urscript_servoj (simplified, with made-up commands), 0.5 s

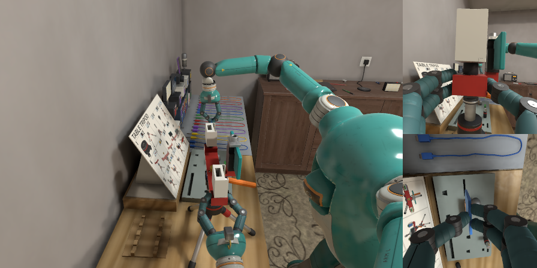R joints 120 94 -102 82 -70 90 10, 486 -483 217, -9 1 -100, -100 0 9, 0, tips 0 -7 144, 12 7 146, -12 7 146. L joints 96 84 -110 115 54 64 110, 442 125 276, 18 -93 34, -98 -19 0, 35, tips 0 27 145, 12 -26 146, -12 -25 146. Torso joints 419. Base. Camera 453 655 747, 6 -88 -47, -100 -8 1
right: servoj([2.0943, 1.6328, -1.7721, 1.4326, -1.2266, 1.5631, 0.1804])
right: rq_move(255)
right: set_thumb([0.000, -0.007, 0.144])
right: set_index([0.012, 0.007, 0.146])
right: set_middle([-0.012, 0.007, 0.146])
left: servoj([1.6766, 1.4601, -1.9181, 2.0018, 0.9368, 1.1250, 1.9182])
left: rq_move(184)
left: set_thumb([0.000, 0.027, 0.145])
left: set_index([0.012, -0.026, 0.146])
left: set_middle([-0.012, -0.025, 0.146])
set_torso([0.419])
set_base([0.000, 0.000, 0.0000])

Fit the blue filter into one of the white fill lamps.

right: servoj([2.2845, 1.5836, -1.6583, 1.3395, -1.2270, 1.8714, 0.2042])
right: set_thumb([0.000, 0.023, 0.123])
right: set_index([0.012, -0.018, 0.132])
right: set_middle([-0.012, -0.018, 0.131])
left: servoj([1.6767, 1.4595, -1.9176, 2.0051, 0.9430, 1.1193, 1.9169])
left: rq_move(213)
left: set_thumb([0.000, -0.008, 0.129])
left: set_index([0.012, 0.001, 0.136])
left: set_middle([-0.012, 0.004, 0.133])
set_base([0.000, 0.000, -0.0001])
